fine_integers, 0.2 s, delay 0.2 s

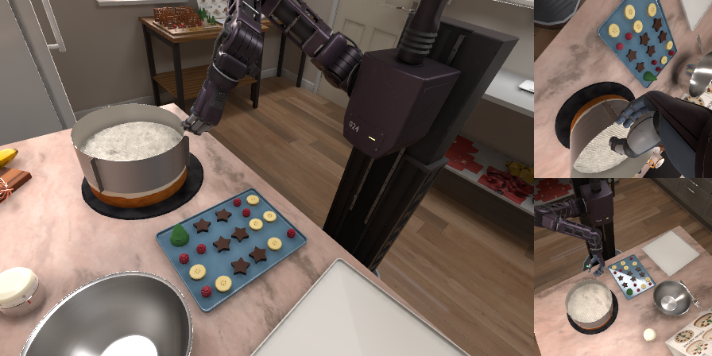R 499 -191 184, 35 -74 -58, 31 67 -67, 22, tips 13 22 104, 18 55 105, 3 59 105, -10 61 102, -23 63 92. Base. Camera 705 366 527, -47 -59 -66, -83 54 11
49898,-19105,18433,1997,24356,-10945,2208,1310,2240,10364,1779,5532,10458,325,5882,10494,-1047,6107,10211,-2321,6295,9186,0,0,0

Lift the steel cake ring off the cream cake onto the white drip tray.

49997,-20202,19020,8385,23979,-8631,3015,1289,1770,10432,1778,6083,10507,324,6045,10527,-1050,6065,10209,-2322,6292,9186,-11,-1,0
